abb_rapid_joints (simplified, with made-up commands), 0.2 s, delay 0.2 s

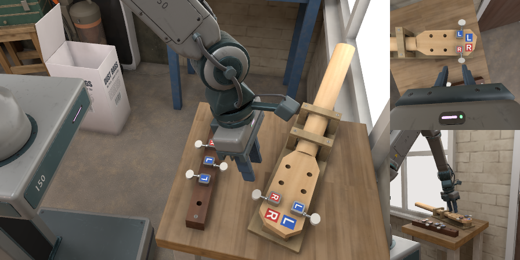R joints 12 29 14 114 -30 23 41, 587 -25 115, 30 -9 -95, -28 -96 0, 34. Torso joints 572. Camera 541 -380 588, -11 67 -73, 99 13 -3
MoveAbsJ [11.8,28.9,13.7,113.5,-29.5,23.2,41.3], v10, fine, tool0;
g_MoveTo 33.7;
Set_torso [571.5];

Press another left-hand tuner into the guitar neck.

MoveAbsJ [2.4,22.0,9.1,128.7,-35.4,13.4,46.5], v400, fine, tool0;
